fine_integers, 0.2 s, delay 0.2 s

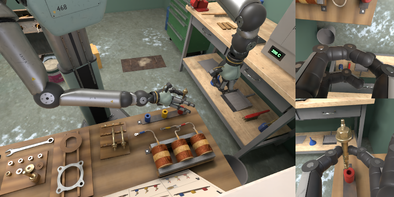R 530 256 148, 44 87 -23, 90 -44 2, 5, tips 0 -11 144, 23 87 141, 0 11 146, -23 87 141. L 655 322 255, 0 0 -100, -89 45 0, 18, tips 0 19 129, 23 22 97, 0 -17 131, -23 22 98. Base. Camera 778 -255 762, -45 46 -77, 69 72 3
52959,25635,14828,-17455,-11030,-13932,522,0,-1146,14432,2303,8742,14108,0,1146,14615,-2303,8742,14107,65500,32186,25529,-16510,26723,18,1787,0,1882,12905,2303,2166,9728,0,-1675,13053,-2303,2167,9759,0,0,0

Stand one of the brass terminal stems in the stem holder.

53344,26318,14490,-17476,-11063,-13962,0,0,824,13386,2303,8972,13991,0,-2043,12751,-2303,8972,13991,65481,32147,25553,-16506,26719,27,1746,0,1845,12834,2303,2157,9796,0,-1679,13091,-2303,2167,9829,9,-6,-1
